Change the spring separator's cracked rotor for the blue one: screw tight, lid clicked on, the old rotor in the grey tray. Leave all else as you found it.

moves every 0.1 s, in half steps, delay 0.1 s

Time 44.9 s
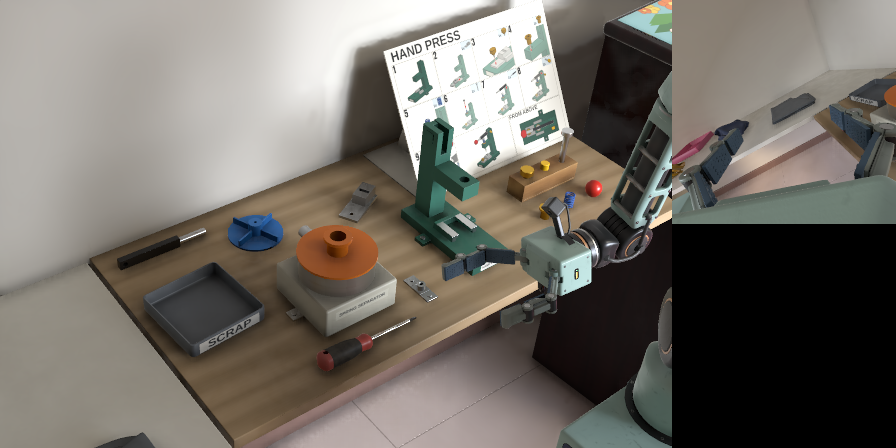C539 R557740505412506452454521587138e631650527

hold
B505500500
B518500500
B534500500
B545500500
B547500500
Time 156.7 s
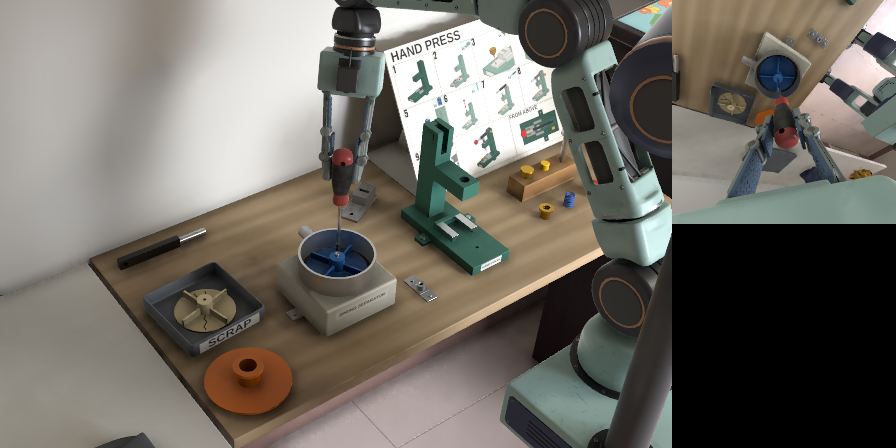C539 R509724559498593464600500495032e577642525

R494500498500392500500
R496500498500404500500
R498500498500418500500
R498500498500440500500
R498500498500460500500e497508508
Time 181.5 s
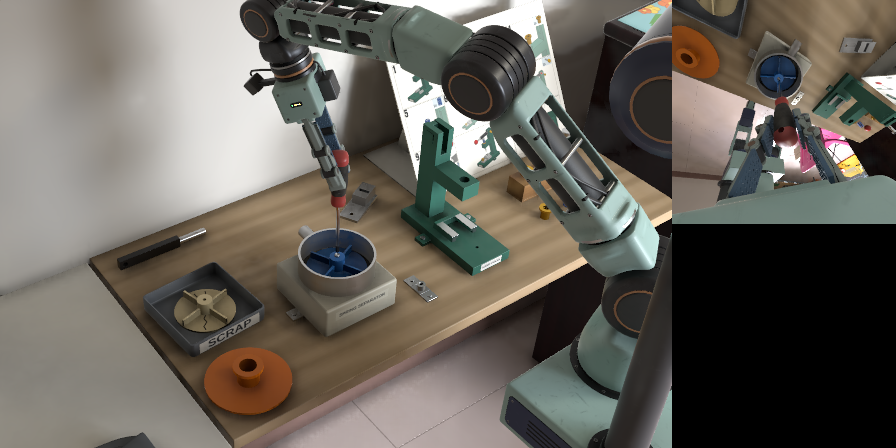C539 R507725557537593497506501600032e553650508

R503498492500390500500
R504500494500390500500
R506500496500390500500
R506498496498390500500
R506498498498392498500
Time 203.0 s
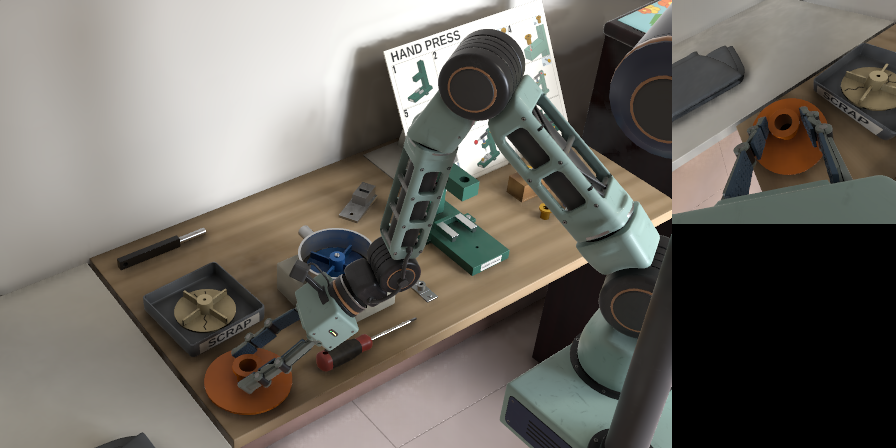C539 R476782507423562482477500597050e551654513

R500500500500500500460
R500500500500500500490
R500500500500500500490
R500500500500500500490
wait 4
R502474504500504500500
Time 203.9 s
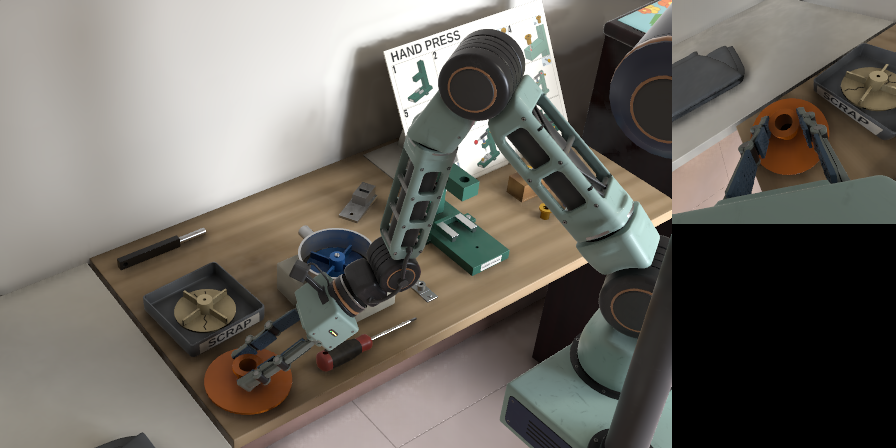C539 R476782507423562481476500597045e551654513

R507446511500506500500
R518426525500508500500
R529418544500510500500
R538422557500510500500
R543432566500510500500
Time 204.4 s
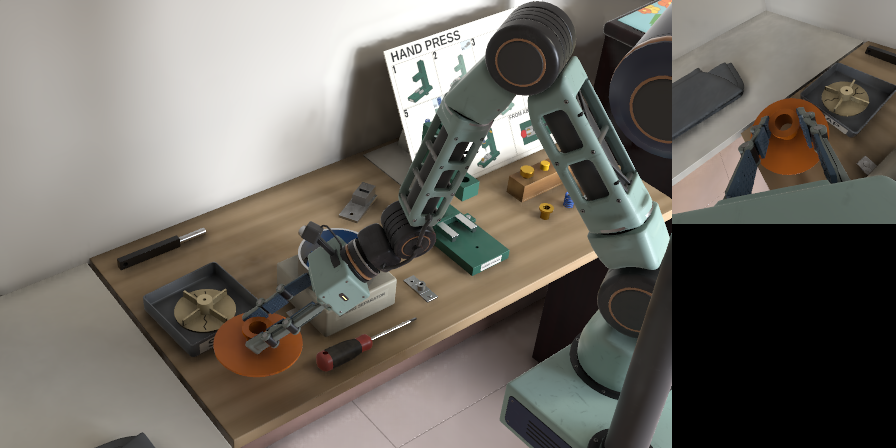C539 R481765514422562487484500599045e564643510

R547440572500512500500
R552446576500512500500
R552454578500510500500
R554462582500510500500
R555470587500512500500
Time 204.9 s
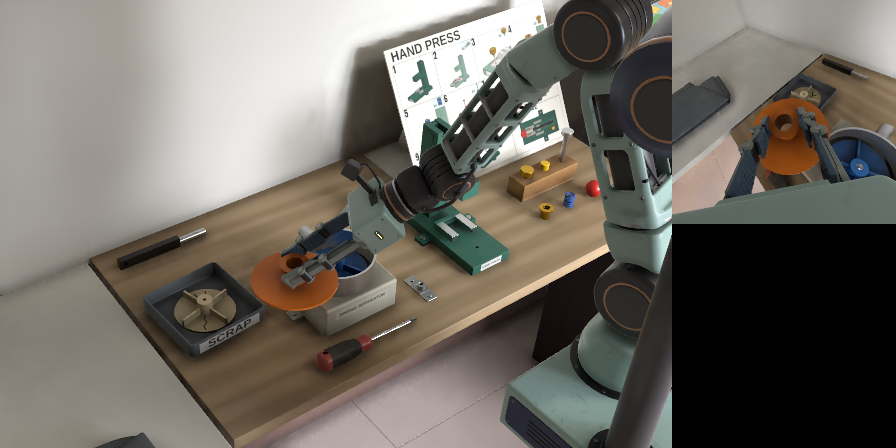C539 R494750534422562495494500600045e584633508

R557480589500512500500
R556502585500512500500
R550524576502514500500
R532536549502510500500
R514538521500508500500
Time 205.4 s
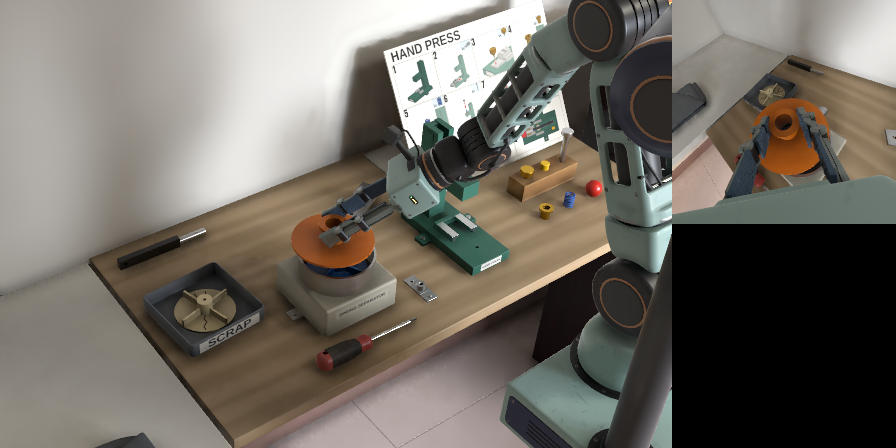C539 R508750556421562504505500600045e589633513

R505526508
R502512502
hold
R500502500
hold
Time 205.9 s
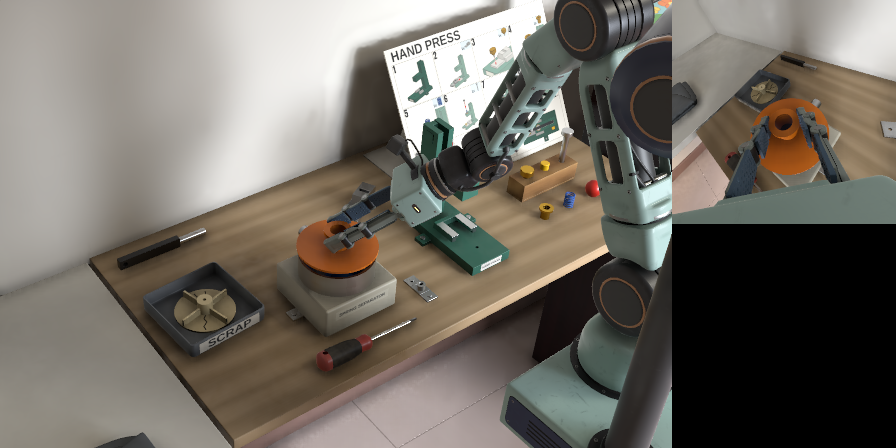C539 R509755558421562506508500600045e586635517

R500500500
hold
R500506500
R500514500
R498518500
R500514500
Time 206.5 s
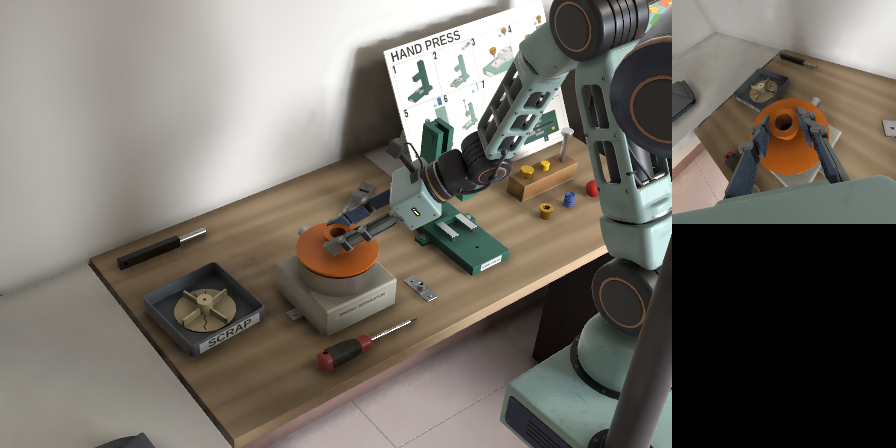C539 R509757558421562506508500600045e585636519

R500506500
hold
hold
R500510500
R500518500
R500524500
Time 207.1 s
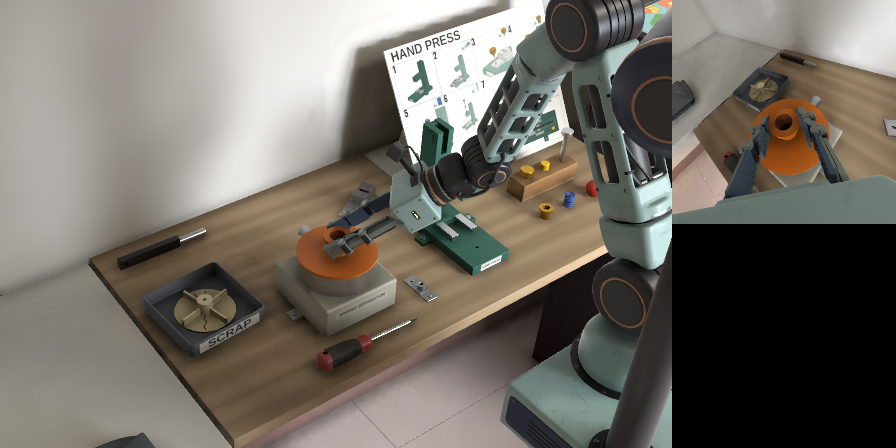C539 R509758558421561506508500600045e584637520

R500530500
hold
hold
hold
R500518500
R500510500
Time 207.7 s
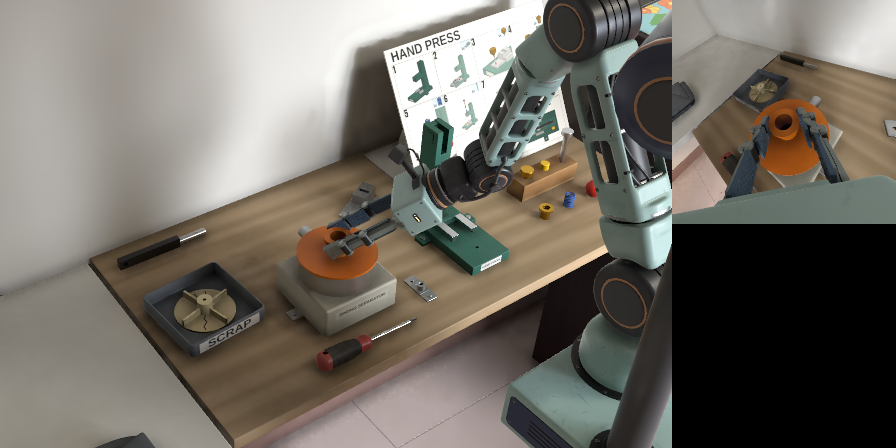C539 R509759558420560507508500600045e583638521

R500502500
R500494500
R500492500
hold
hold
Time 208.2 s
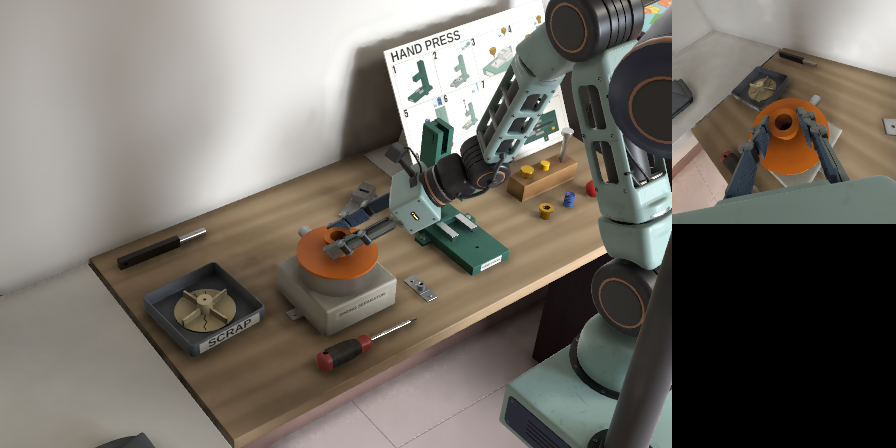C539 R509759558422562507508499600045e584637519

R500496500
R500498500498498502522
R500500500
hold
hold
hold
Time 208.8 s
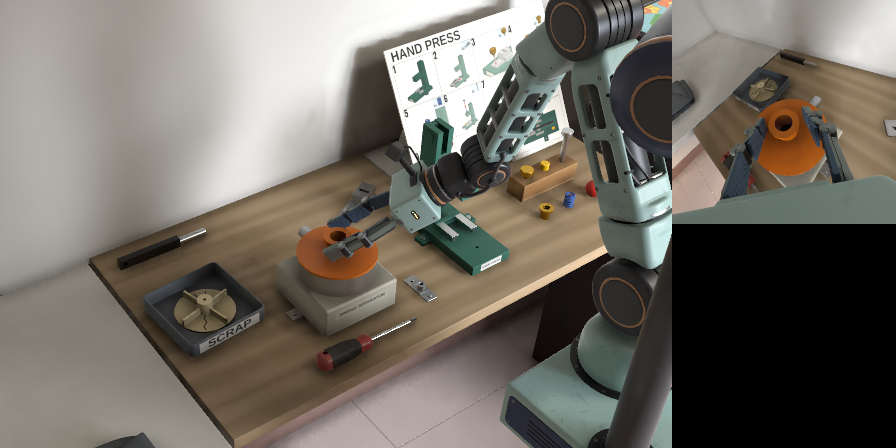C539 R509758558421561506507500600068e584637520

hold
hold
hold
R500478500
R502456498500500500509
R513438491
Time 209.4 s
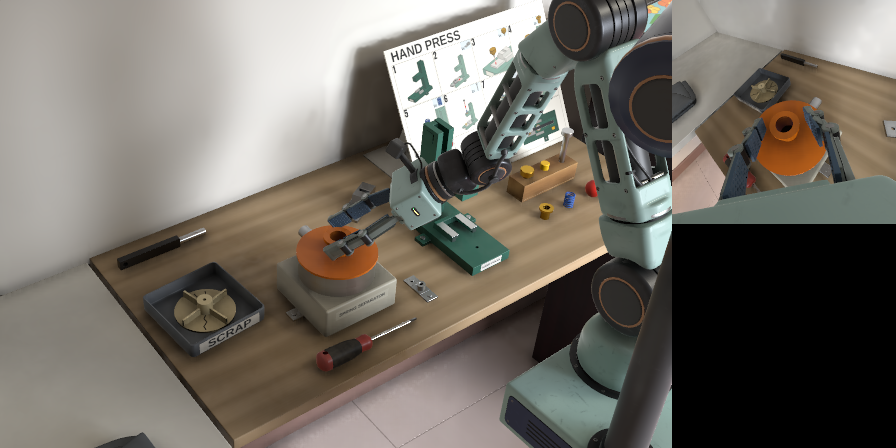C539 R509755558421561505507500600068e585636519

R523432482500500500519
R543438469
R553452460
R545466467500500500500
R528478476
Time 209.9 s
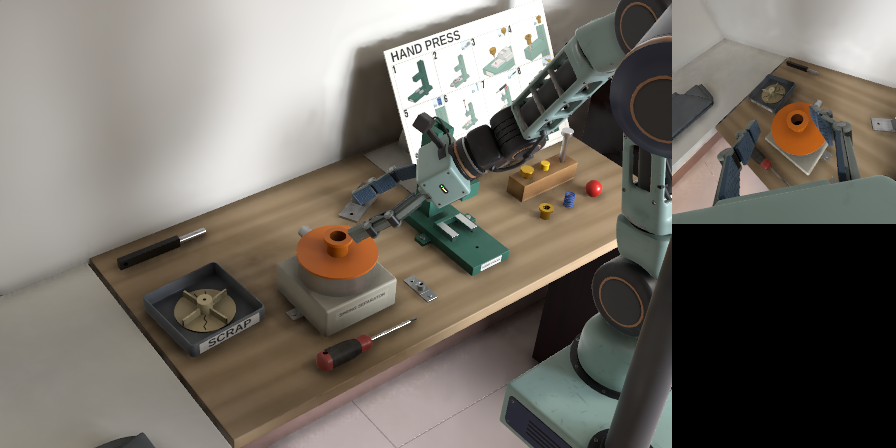C539 R519740551421561506508500600087e600628502

R515490487
R508494495
hold
hold
hold
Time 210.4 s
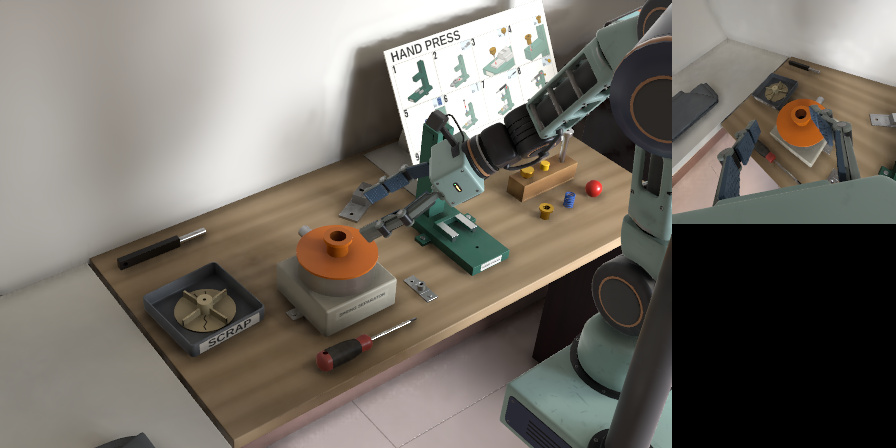C539 R523737549421561506507500600087e605627496

hold
hold
hold
hold
hold
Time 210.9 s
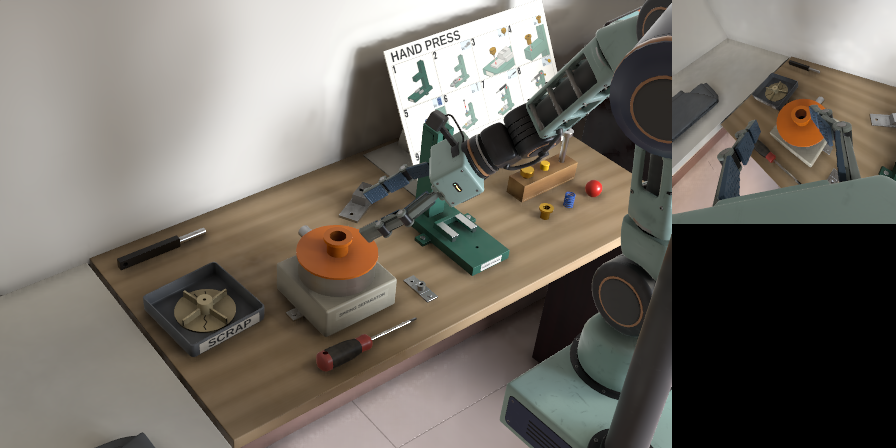C539 R523737549421561506507500600087e605627496

hold
hold
hold
hold
hold
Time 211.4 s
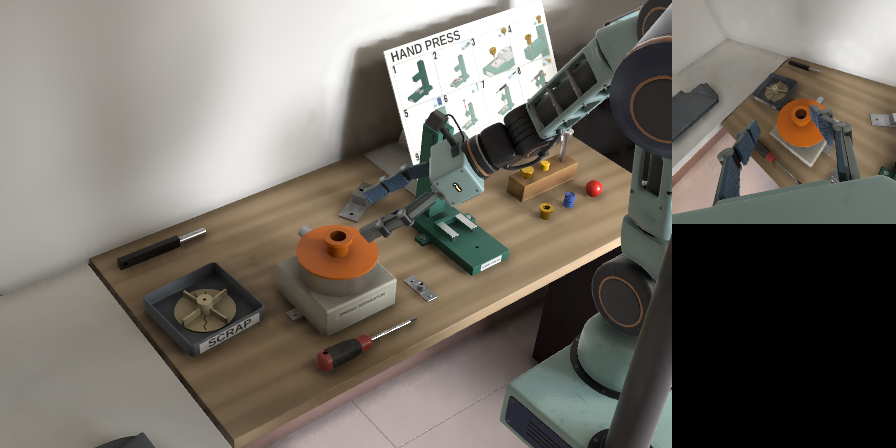C539 R523737549421561506507500600087e605627496

done
